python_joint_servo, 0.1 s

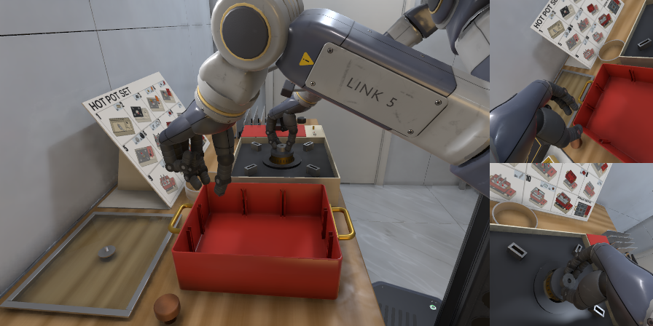R joints -10 46 -70 93 6 -114 94, 402 70 109, 0 0 -100, 94 -35 0, 20, tips 14 29 124, 24 64 125, 6 64 124, -10 43 56, -22 42 51. L joints 102 57 -70 106 75 -81 -22, 382 431 192, 0 0 -100, -97 26 0, 24, tips 15 -27 124, 24 -66 125, 7 -66 125, -10 -40 66, -21 -39 60. Torso joints 609. Base. Camera 161 735 399, 42 -80 -43, -89 -45 -5
right.servo_j([-0.177, 0.810, -1.218, 1.618, 0.110, -1.984, 1.649])
right.gripper.move(0.020)
right.move_thumb(0.014, 0.029, 0.124)
right.move_index(0.024, 0.064, 0.125)
right.move_middle(0.006, 0.064, 0.124)
right.move_ring(-0.010, 0.043, 0.056)
right.move_little(-0.022, 0.042, 0.051)
left.servo_j([1.783, 1.001, -1.214, 1.849, 1.314, -1.417, -0.381])
left.gripper.move(0.024)
left.move_thumb(0.015, -0.027, 0.124)
left.move_index(0.024, -0.066, 0.125)
left.move_middle(0.007, -0.066, 0.125)
left.move_ring(-0.010, -0.040, 0.066)
left.move_little(-0.021, -0.039, 0.060)
torso.move(0.609)
base.move(0.000, 0.000, 0.000)

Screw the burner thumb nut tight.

right.servo_j([-0.178, 0.812, -1.218, 1.611, 0.110, -1.984, 1.645])
right.gripper.move(0.021)
right.move_thumb(0.014, 0.028, 0.124)
right.move_index(0.024, 0.065, 0.125)
right.move_middle(0.006, 0.065, 0.124)
right.move_ring(-0.010, 0.043, 0.055)
right.move_little(-0.021, 0.041, 0.051)
left.servo_j([1.782, 1.001, -1.214, 1.849, 1.313, -1.417, -0.380])
